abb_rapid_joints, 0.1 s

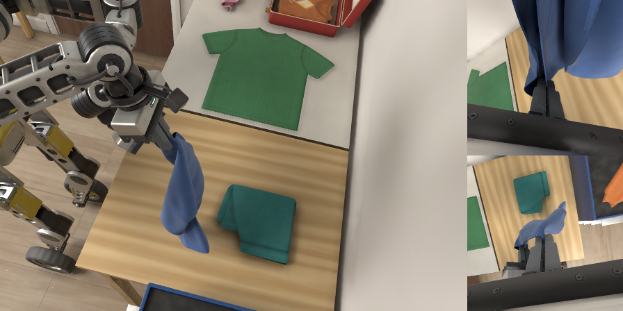R joints 131 14 -115 59 119 -85 38, 571 -110 1257, 32 1 -95, 2 -100 0, 3. L joints 91 6 -85 89 48 -98 40, 541 -18 1089, 66 15 -73, -42 -74 -53, 2. Torso joints 454. Base. Camera 729 -440 1836, -5 50 -86, 97 23 8
T_ROB_R: MoveAbsJ [130.9,14.4,-115.3,59.4,118.5,-84.9,37.6], vmax, fine, tool0;
T_ROB_R: g_MoveTo 3.0;
T_ROB_L: MoveAbsJ [91.2,5.7,-84.8,88.5,48.1,-98.0,39.6], vmax, fine, tool0;
T_ROB_L: g_MoveTo 2.0;
Set_torso [453.6];
Set_base [0.0,0.0,0.0];

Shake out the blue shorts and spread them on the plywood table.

T_ROB_R: MoveAbsJ [130.3,14.3,-114.1,58.2,117.8,-86.5,30.3], vmax, fine, tool0;
T_ROB_R: g_MoveTo 0.0;
T_ROB_L: MoveAbsJ [91.4,11.2,-84.4,94.9,49.5,-97.2,35.0], vmax, fine, tool0;
T_ROB_L: g_MoveTo 0.3;
Set_base [0.2,0.0,0.0];
